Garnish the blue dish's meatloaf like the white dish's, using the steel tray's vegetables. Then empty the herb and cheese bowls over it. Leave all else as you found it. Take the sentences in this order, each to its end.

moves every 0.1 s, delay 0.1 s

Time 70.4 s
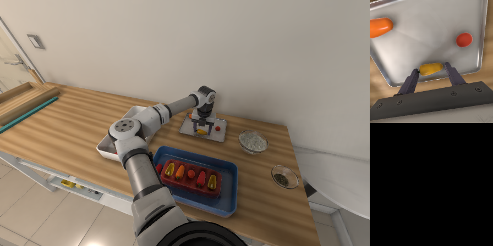C543 R526648386500600500596500472062e462584323 E516543

R500500500500500500497
hold
R500500500500500500497
hold
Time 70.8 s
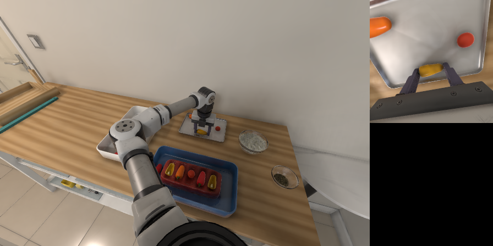C543 R526648386500600500596500472056e462585323 E516543

R500500500500500500497
hold
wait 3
R501498500
R501494500501501499500
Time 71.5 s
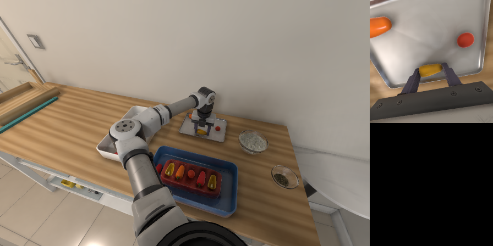C543 R526648386500600500596500472055e462585323 E516543

R501485500
R499475500500500500500
R500463500500495500500
R500456498500489500500
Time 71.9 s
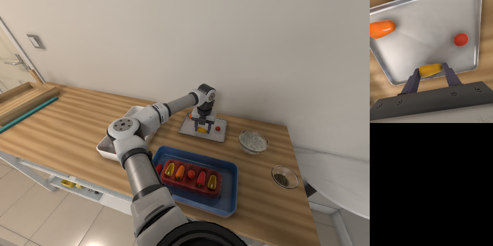C543 R526644386501600500596499471055e462582322 E516543

R502457488499482500500e497480497
R505463475499477500500e491484493
R508477461500474500500e486490490
R510490452500472500500
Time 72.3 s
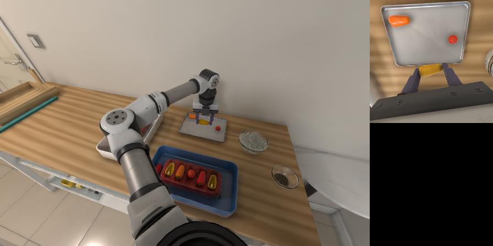C543 R527626381501600500600499493055e460574321 E516543

R511499447499471500500
R511500446499471500500
R511501445499472500500
R511501445499472500500
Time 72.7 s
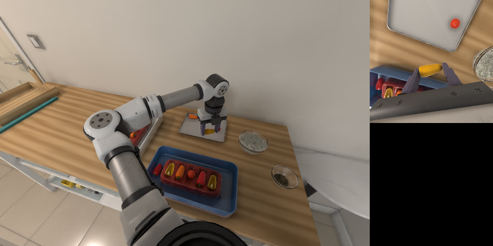C543 R531624364501600501596499527055e453572316 E516543

R512501445499472500500
R512500445499471500500
R512500445499471500500
R511500446499472500500
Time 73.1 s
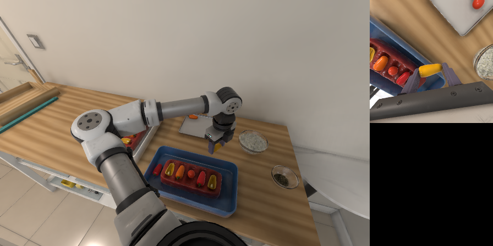C543 R536624340500600501576499566055e450569313 E516543

R511501447499472500500
R511502449499473500500
R509505458499477499500
R506509470499482499500
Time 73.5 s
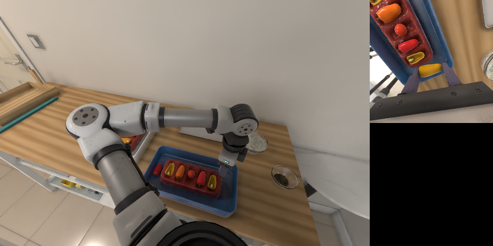C543 R541624318500600501545499589055e451563312 E516543

R503509484499489500500
R502507494
R501504500
hold
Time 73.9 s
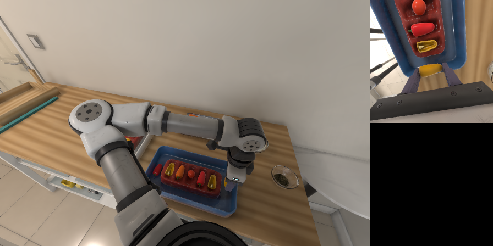C543 R543627310500600500529500596055e453562313 E516543

hold
hold
R503508501
R506517501
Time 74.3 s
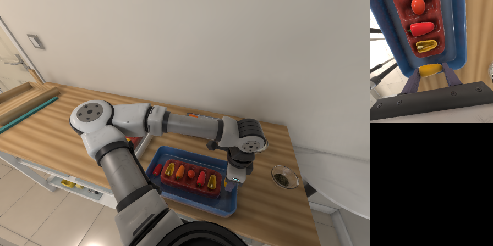C543 R543628310500600500529500596055e452563314 E516543

R506525501e506514509
R503529500e503517507
R500531499500501499500
R500529499
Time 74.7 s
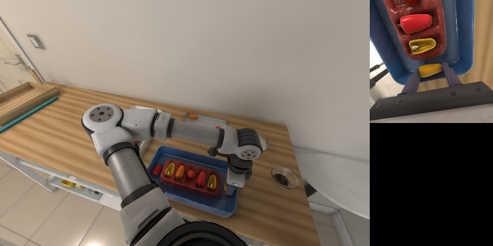C543 R544638311500600500529500596055e455567316 E516543

R500524500
R501518501500500500511
R500510500
hold
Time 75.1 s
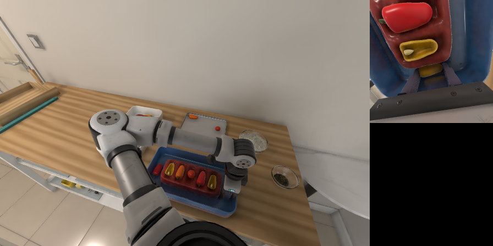C543 R544647311500600500530500595055e455573318 E516543

hold
hold
hold
hold
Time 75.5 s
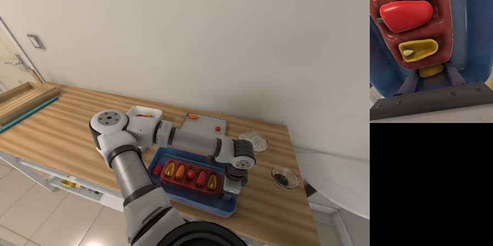C543 R544648311501600500530500595066e455573318 E516543

hold
R500490500
R500479500
R500467500
R500462500
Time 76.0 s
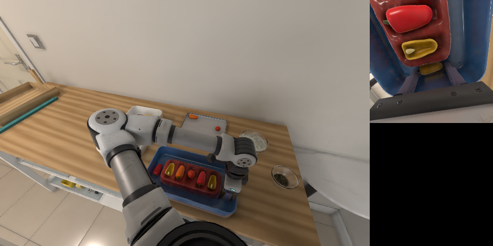C543 R544645311501600500530500595066e455571317 E516543

R500459500
R500460500
R500467501
R500476500
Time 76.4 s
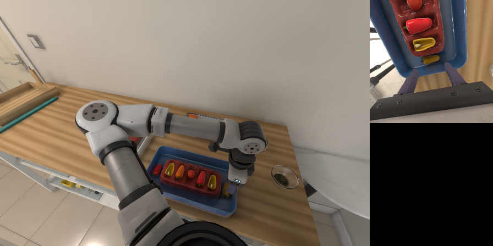C543 R544628311501600500530500595066e454563315 E516543

R500488500
hold
hold
R500500500
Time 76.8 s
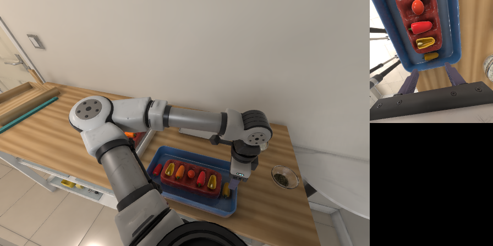C543 R544621311501600500530500595066e454560314 E516543

hold
B498497499
B492490498
B483480495
B476471493
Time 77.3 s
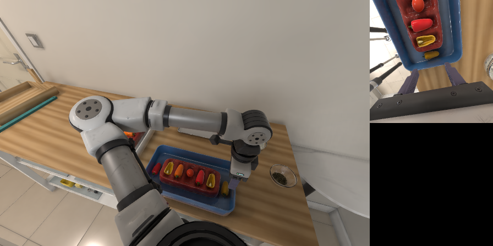C543 R545621310501600499530500595066e453560314 E516543

B472467492
B474469493
B480476494
B489487497
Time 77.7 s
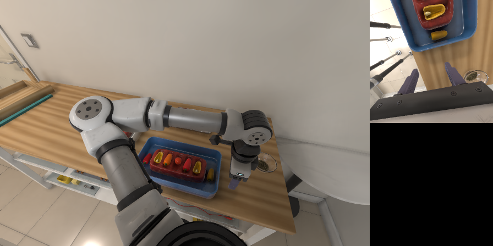C543 R544621311501600500530500595066e452560315 E516543

hold
R499501502500500500500
hold
hold
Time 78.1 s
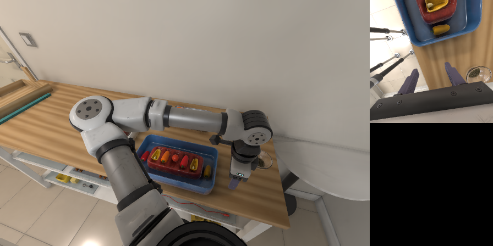C543 R544621310501600500530500595066e454560314 E516543

hold
hold
R501500501500501500496
R510500505499505501500
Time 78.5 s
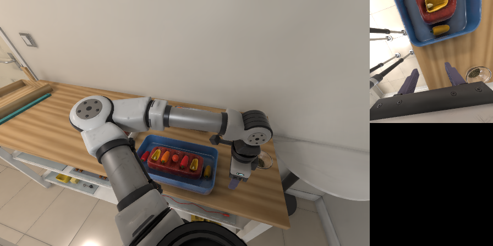C543 R544621311501600500530500595066e454560314 E516543

R520500511498510503491
R530500516496514504500
R535499519496517504495
R537498521496518504500
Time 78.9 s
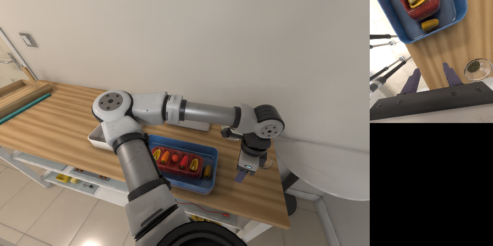C543 R553621315496600496544505590052e463560320 E516543

R538499521496518505495
R538499521496518505500
R538499521496519504495
R537499521496519504500
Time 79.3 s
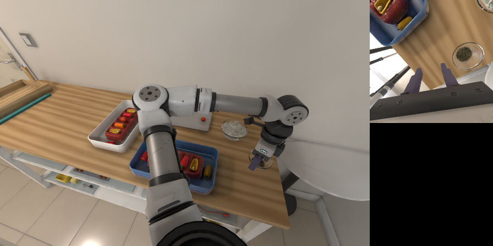C543 R568621324488599492564514575042e483561329 E516543

R537499521496518504495
R538499521496518505500
R538499522496518505495e551497502
R538499522496519504500e552493498
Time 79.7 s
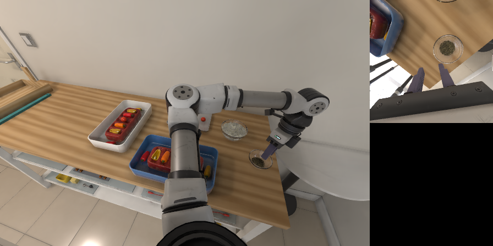C543 R583620332479597490580523555032e503563333 E516543

R537499522497518504495e551489494
R536504521497518504500e551496493
R532510520497517504500
R520519514498513503500
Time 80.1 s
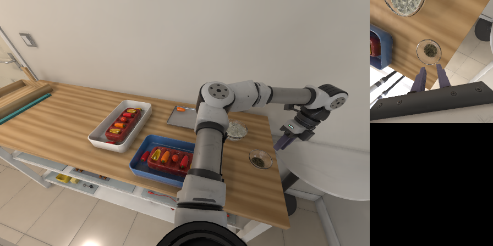C543 R598621341470595490589531532027e524560332 E516543

R507524507499507501500
R499519503
R498510500
R499504500
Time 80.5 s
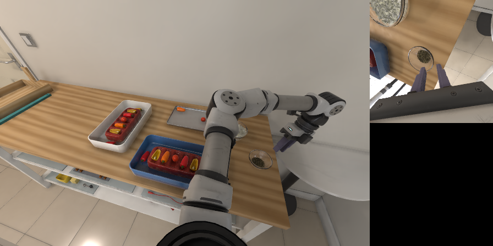C543 R601629343468594491591534523027e532565331 E516543

hold
R499501500
hold
hold
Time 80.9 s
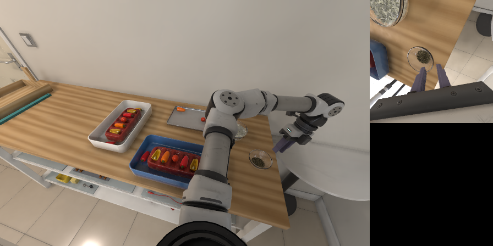C543 R601630343468594492591533523027e531566331 E516543

hold
R498508501
R497516502
R495523502
R494523501
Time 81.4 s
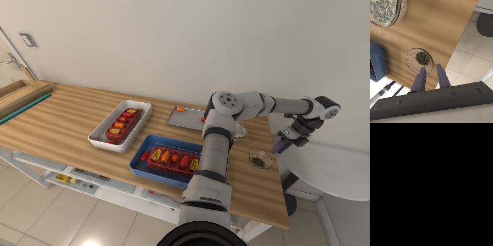C543 R600634344468594492591533523027e531567332 E516543

R494520500
R494517499
R495515499
R496513499
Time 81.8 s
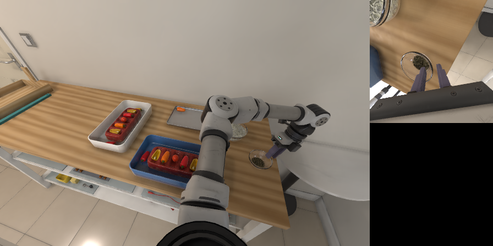C543 R598641344468594492591533523027e529571333 E516543

R498508499
hold
hold
R500500500500500500473
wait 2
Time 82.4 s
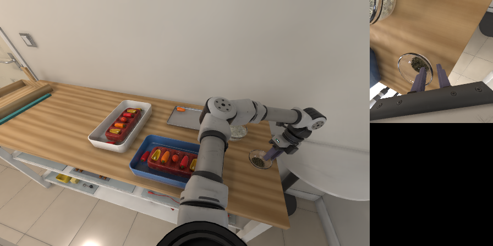C543 R597645343468594492591533523027e528573333 E516543

hold
hold
hold
R500500501
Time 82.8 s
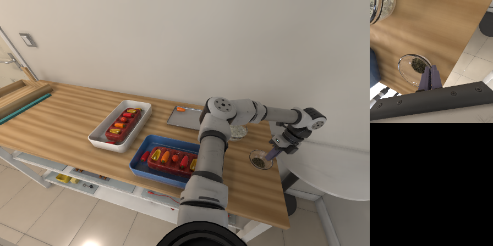C543 R597644343468594492591533523004e528573333 E516543

hold
hold
hold
R500497500
R499493500501500501500
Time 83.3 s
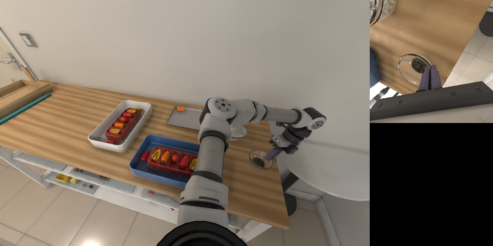C543 R597644344468594492591533523004e528573333 E516543

R499483500
R500473499
R500463500
R499458500
